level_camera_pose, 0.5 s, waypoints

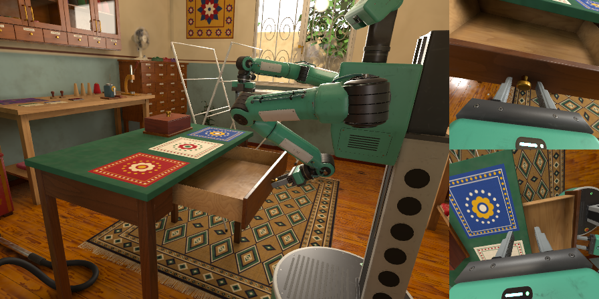R 99 185 1382, 0 100 1, 90 0 -43, 45. L 238 453 1030, -77 53 35, 42 0 91, 53. Base. Camera 1148, 1 29 96, 100 -4 0
R525546595500600501590500457045 L559613508423553535542500591053 B500500500

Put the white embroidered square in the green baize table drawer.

R525526595 L560593507
